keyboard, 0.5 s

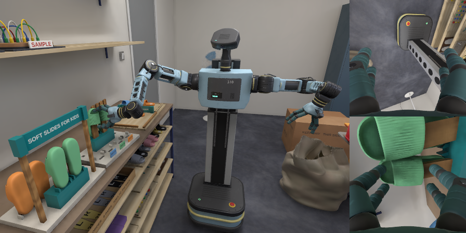R -405 402 1015, -92 28 27, 22 94 -26, 67, tips 19 -42 131, 19 42 131, -19 42 131, -19 -42 131. L 664 456 1008, -32 92 22, -92 -36 16, 112, tips 19 66 131, 19 -66 131, -19 -66 131, -19 66 131. Base. Camera 594, -1 37 93, 100 2 0

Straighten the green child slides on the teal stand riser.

R> a8 f2 w2 x1 thumb 0 3 0 index 0 -3 0 middle 0 -3 0 ring 0 3 0
